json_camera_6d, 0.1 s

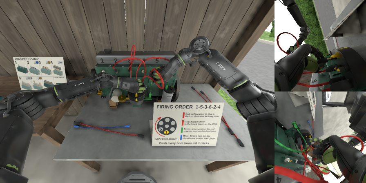R 79 -91 488, -78 -10 62, -21 97 -11, 12, tips 14 32 124, 24 59 125, 5 61 125, -10 43 56, -22 42 51. L 27 -29 562, 66 -13 74, -72 -39 57, 13, tips 16 -32 124, 24 -59 126, 6 -61 125, -10 -43 56, -22 -42 51. Base. Head 0 41. Camera 676, 0 -75 -66
{"right": {"position": [0.079, -0.091, 0.488], "rotation": [0.591, 0.211, 0.779, -0.206, 0.973, -0.107], "gripper": 0.012, "thumb": [0.014, 0.032, 0.124], "index": [0.024, 0.059, 0.125], "middle": [0.005, 0.061, 0.125], "ring": [-0.010, 0.043, 0.056], "little": [-0.022, 0.042, 0.051]}, "left": {"position": [0.027, -0.029, 0.562], "rotation": [-0.212, 0.913, 0.348, -0.724, -0.386, 0.572], "gripper": 0.013, "thumb": [0.016, -0.032, 0.124], "index": [0.024, -0.059, 0.126], "middle": [0.006, -0.061, 0.125], "ring": [-0.010, -0.043, 0.056], "little": [-0.022, -0.042, 0.051]}, "base": [0.000, 0.000, 0.000], "head": [0.000, 0.720]}

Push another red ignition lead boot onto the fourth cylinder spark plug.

{"right": {"position": [0.079, -0.091, 0.488], "rotation": [0.591, 0.211, 0.779, -0.206, 0.973, -0.107], "gripper": 0.000, "thumb": [0.018, 0.061, 0.112], "index": [0.021, 0.044, 0.120], "middle": [0.005, 0.047, 0.118], "ring": [-0.010, 0.043, 0.056], "little": [-0.022, 0.042, 0.051]}, "left": {"position": [0.027, -0.028, 0.563], "rotation": [-0.255, 0.908, 0.334, -0.721, -0.408, 0.559], "gripper": 0.000, "thumb": [0.021, -0.061, 0.112], "index": [0.021, -0.045, 0.120], "middle": [0.005, -0.049, 0.119], "ring": [-0.010, -0.042, 0.056], "little": [-0.021, -0.041, 0.051]}, "base": [0.000, 0.000, 0.000], "head": [0.000, 0.721]}
